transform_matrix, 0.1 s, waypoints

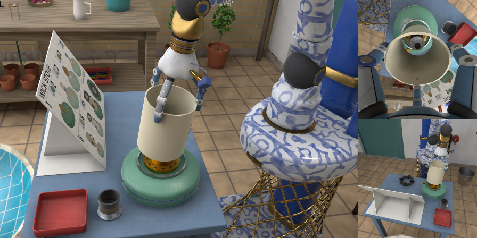R 454 -76 986, 7 -12 -99, 89 -44 12, 119, tips 0 -68 148, 59 34 147, -58 33 147. Base. Camera 849 486 1424, -49 -65 -58, -83 56 7
matrix: 0.452 0.889 0.072 0.454 0.889 -0.443 -0.115 -0.076 -0.071 0.116 -0.991 0.986; gripper: 0.119; thumb: 0.000 -0.068 0.148; index: 0.059 0.034 0.147; middle: -0.058 0.033 0.147
base: 0.000 0.000 0.000

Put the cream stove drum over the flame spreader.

matrix: 0.451 0.890 0.073 0.453 0.890 -0.441 -0.115 -0.077 -0.070 0.117 -0.991 0.952; gripper: 0.104; thumb: 0.000 -0.043 0.149; index: 0.020 0.012 0.143; middle: -0.018 0.012 0.143
